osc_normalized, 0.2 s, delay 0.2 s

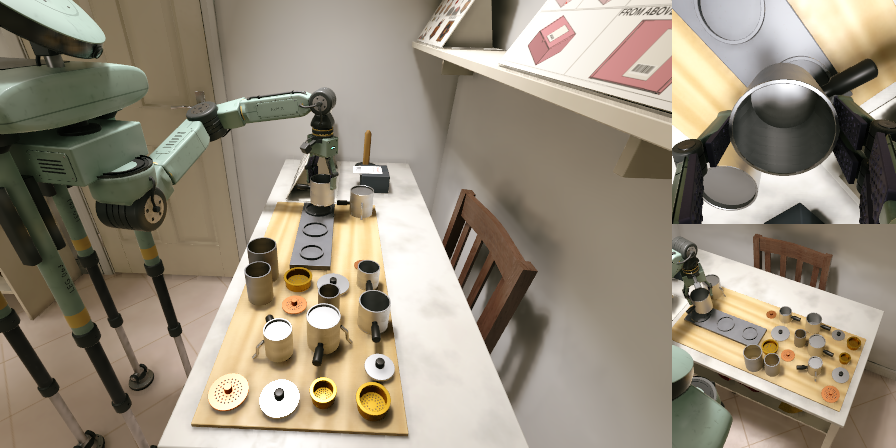R 609 363 142, 0 0 -100, -85 53 0, 79. Base. Camera 809 -613 584, -13 85 -52, 99 17 3

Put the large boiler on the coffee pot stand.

[-0.005, 0.004, -0.058, -0.003, 0.002, 0.031, -0.15, 0.000, 0.000, 0.000]
